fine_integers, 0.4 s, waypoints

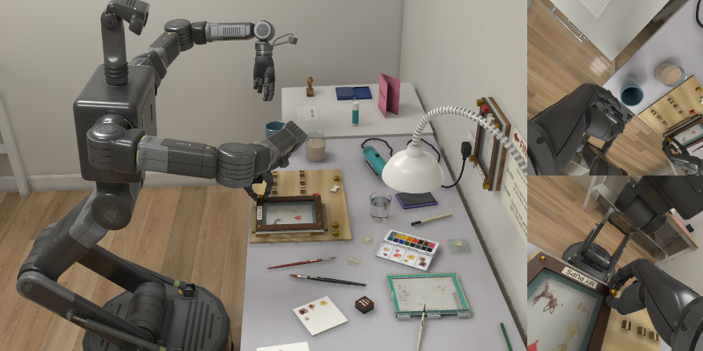R 401 -8 53, 1 0 -100, -100 7 0, 14, tips 15 31 124, 24 58 126, 6 61 126, -10 40 65, -21 39 59. L 421 401 201, -9 -88 -47, -5 -46 88, 23, tips 15 -27 124, 24 -66 125, 6 -66 125, -10 -40 66, -21 -39 59. Base. Camera 513 -1607 1117, -5 85 -53, 100 3 -5
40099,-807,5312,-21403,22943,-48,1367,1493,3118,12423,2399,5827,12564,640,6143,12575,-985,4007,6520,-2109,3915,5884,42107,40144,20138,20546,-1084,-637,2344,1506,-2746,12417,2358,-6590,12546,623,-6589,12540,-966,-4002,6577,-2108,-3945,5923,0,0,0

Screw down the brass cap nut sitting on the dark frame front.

40057,-810,5248,-10427,29605,-30,0,1589,4104,12129,2277,5355,12339,638,5568,12264,-983,4004,6090,-2015,3917,5520,42126,40109,20147,20553,-1079,-646,2351,1527,-2711,12418,2360,-6586,12548,622,-6603,12545,-968,-4002,6580,-2172,-3947,5864,15,-1,4
